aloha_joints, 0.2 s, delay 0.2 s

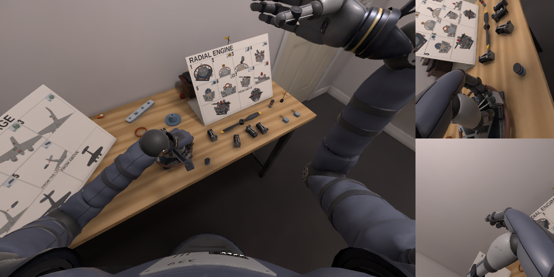R joints 42 13 9 127 76 -80 81, 454 -98 531, -11 99 5, 99 11 5, 96, tips 15 -12 123, 21 106 124, 4 106 125, -13 107 122, -28 104 102. L joints 21 28 -42 120 18 -81 13, 463 94 62, 9 16 -98, -82 57 2, 20, tips 15 -28 124, 23 -63 125, 6 -63 125, -10 -43 56, -22 -42 51. Torso joints 744. Base. Head 0 54. Camera 123 0 625, 58 0 -81, 0 -100 0
[0.368, 0.482, -0.739, 2.100, 0.318, -1.421, 0.235, 0.21, 0.015, -0.028, 0.124, 0.023, -0.063, 0.125, 0.006, -0.063, 0.125, -0.010, -0.043, 0.056, -0.022, -0.042, 0.051, 0.738, 0.225, 0.154, 2.215, 1.326, -1.405, 1.418, 1.00, 0.015, -0.012, 0.123, 0.021, 0.106, 0.124, 0.004, 0.106, 0.125, -0.013, 0.107, 0.122, -0.028, 0.104, 0.102, 0.744, 0.000, 0.000, 0.000, 0.000, 0.950]

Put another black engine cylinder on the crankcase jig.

[0.353, 0.483, -0.742, 2.077, 0.312, -1.389, 0.232, 0.06, 0.015, -0.031, 0.123, 0.023, -0.062, 0.125, 0.006, -0.062, 0.125, -0.011, -0.043, 0.055, -0.021, -0.041, 0.051, 0.738, 0.225, 0.153, 2.213, 1.325, -1.404, 1.416, 1.00, 0.015, -0.012, 0.123, 0.021, 0.106, 0.124, 0.004, 0.106, 0.125, -0.013, 0.107, 0.122, -0.028, 0.104, 0.102, 0.744, 0.000, 0.000, 0.000, 0.002, 0.951]
